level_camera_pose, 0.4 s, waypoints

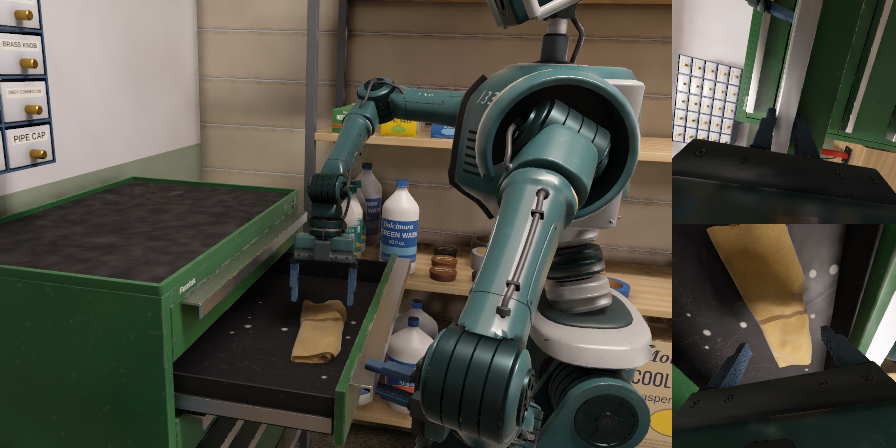R -12 430 1032, -2 98 -17, 99 0 -11, 98. L 72 443 763, -86 0 51, 0 100 0, 24. Base. Camera 1265, 1 26 96, 100 -3 0
R497608508498598483599500489098 L518611441414500551500600500024 B500500500

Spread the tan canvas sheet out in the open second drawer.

R495615508496598483600503495084 L518611441414500551500600500000
